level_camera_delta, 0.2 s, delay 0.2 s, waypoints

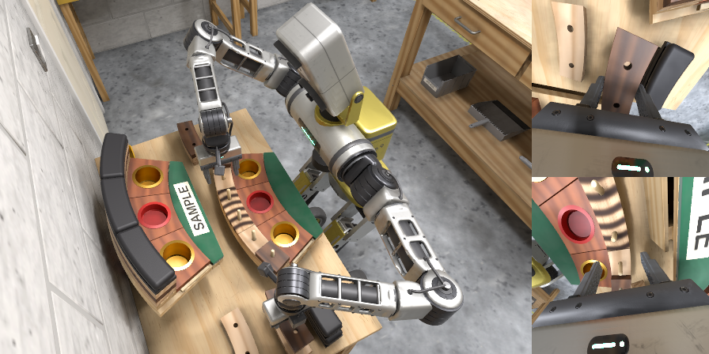R -125 888 645, 0 100 1, -93 1 -37, 69. L 48 948 274, 0 100 1, 90 0 44, 54. Base. Camera 1052, 0 81 58, 100 0 0

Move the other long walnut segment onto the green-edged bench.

R516513472500501500500 L503540493500501500490 B500500500
